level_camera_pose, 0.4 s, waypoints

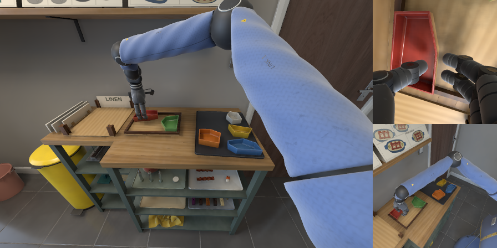R -261 415 716, -2 99 15, 16 15 -98, 23, tips 0 -24 177, 15 22 178, -15 22 178. Base. Head -11 34. Camera 479, 0 56 83, 100 0 0
R435604429498599515516515402023t500500500i500500500m500500500 B500500500 E500500

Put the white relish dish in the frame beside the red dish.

R453594429498599515516516403024t500499500m500501500
